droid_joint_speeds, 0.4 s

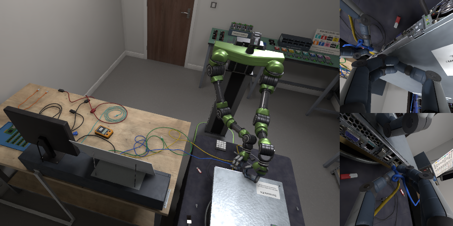R joints -33 41 66 -24 -69 80, 791 51 913, 86 -46 -23, -6 -54 84, 4, tips 0 -8 145, 12 8 145, -12 16 147. L joints -5 61 48 -8 -71 -121, 856 112 941, 19 -44 -88, 74 66 -17, 0, tips 0 4 128, 12 -4 127, -12 -4 130. Torso joints 480. Base. Camera 1596 -320 2107, -70 -11 -70, -24 97 8

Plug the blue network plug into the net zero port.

[0.00, 0.00, -0.02, -0.02, 0.02, -0.01, 1.00, 0.000, 0.000, 0.000, 0.000, 0.000, 0.000, 0.000, 0.000, 0.000, 0.00, 0.00, -0.01, 0.00, 0.00, 0.00, 1.00, 0.000, 0.000, 0.000, 0.000, 0.004, 0.000, 0.000, 0.000, 0.000, 0.000, 0.000, 0.000, 0.000]
